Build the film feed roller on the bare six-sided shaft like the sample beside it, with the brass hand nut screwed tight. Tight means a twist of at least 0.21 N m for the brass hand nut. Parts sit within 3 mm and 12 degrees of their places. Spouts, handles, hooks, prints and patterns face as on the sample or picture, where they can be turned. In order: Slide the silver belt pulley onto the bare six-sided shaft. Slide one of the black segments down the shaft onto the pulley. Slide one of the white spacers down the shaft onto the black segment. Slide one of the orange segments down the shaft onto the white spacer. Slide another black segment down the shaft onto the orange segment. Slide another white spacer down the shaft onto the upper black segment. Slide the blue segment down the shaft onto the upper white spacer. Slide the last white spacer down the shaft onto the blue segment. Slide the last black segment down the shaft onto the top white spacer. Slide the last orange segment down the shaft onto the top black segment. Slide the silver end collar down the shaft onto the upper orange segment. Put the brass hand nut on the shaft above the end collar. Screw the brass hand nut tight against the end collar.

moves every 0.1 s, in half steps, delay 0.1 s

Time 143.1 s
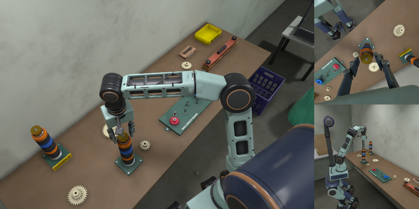C554 R467701361500600500410500456053e555629355

hold
hold
hold
hold
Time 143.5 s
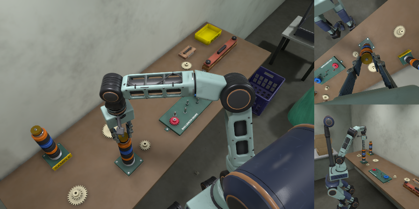C554 R467702361500600500411500454038e555629355

R500500500500526500500
R500502500500556500500
R500502500500582500500
R500502500500598500500e498490473
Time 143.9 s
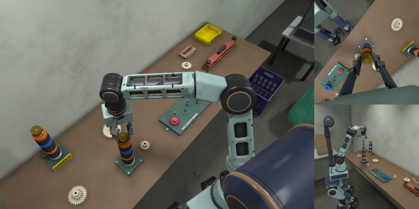C554 R467702361500600500400500491038e554627351

R500502500500604500500
R500502500500606500500
R500502500500608500500
R500502500500606500500
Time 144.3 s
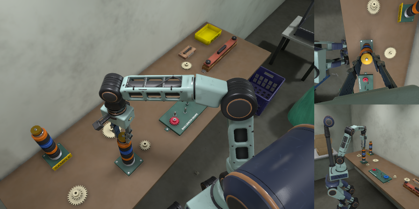C554 R467702361499600501418499557038e554626346

R502502501501606498500
R502502501501606498500
R502502501500608500500
R502502501498608499500
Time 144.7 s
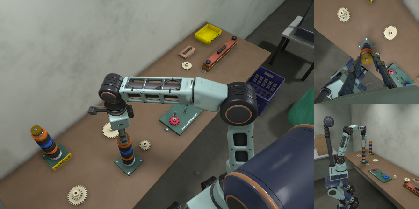C554 R467702361499600501484499599038e553625342

R501502498499606497500
R501502498499606497500
R501502498498606499500e498498496
R501502498498608499500
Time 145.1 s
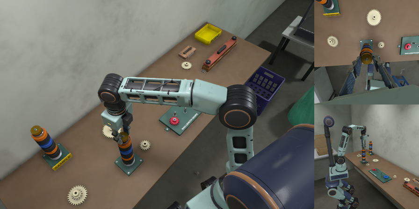C554 R467702361500600501560499580038e552624338

R501502498498606499500
R501502498498606499500
R501502498498606499500
R499502497498606499500
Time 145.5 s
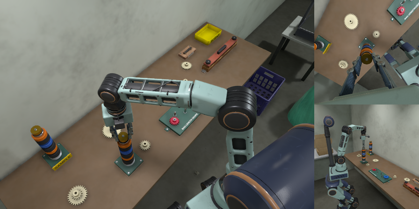C554 R467702361500600501599500512038e551623337

R499502497498606499500
R499502497500602500500
R499502497500586500500
R499502497500564500500
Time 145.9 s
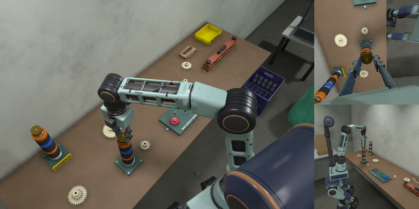C554 R467702361500600501579500439038e550623335

R498502499500548500500
R498502499500540500500
R498502499500530500500
R498502499500522500500
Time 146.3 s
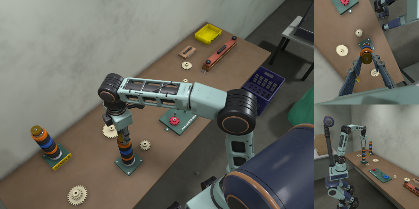C554 R468702361500600501554500416038e550623334

hold
hold
hold
R500502500499508502532
hold
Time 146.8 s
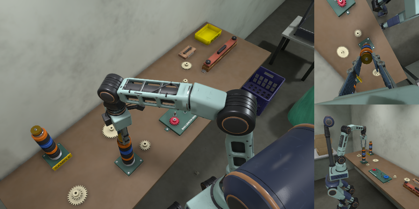C554 R467702361500600501550501413038e550623334

hold
hold
hold
hold
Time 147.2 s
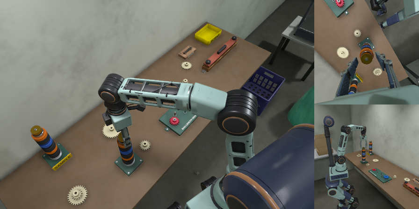C554 R467702361500600500547500412071e550623333

R498494499
R498482499
R500460500
R500434500
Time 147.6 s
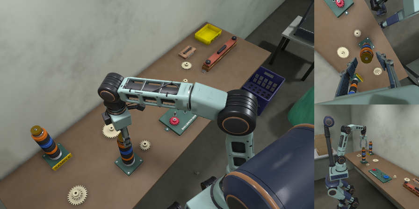C554 R467700361499600500547501412070e550623333

R500420500
R500416500
R500430500
R499454502
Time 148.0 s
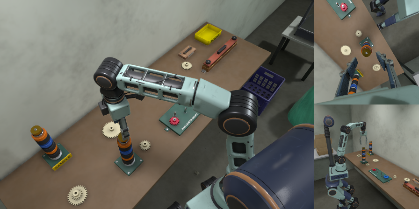C554 R467684361499600500547501412070e550623333

R499474502499500497500
hold
R500500500
hold
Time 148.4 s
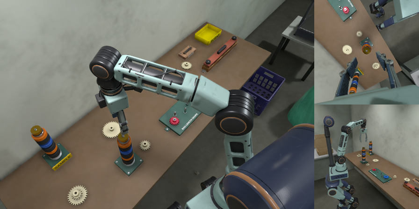C554 R467677361500600500547500412070e548623334

hold
hold
hold
hold
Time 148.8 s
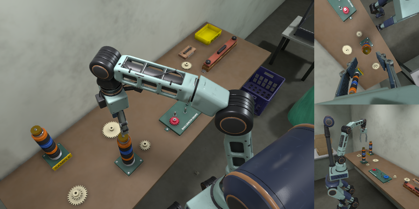C554 R467677361500600500547500412070e549623334

hold
hold
hold
hold
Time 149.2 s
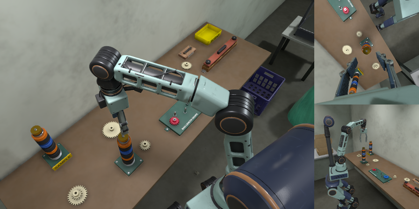C554 R467677361500600500547500412070e549623334

done
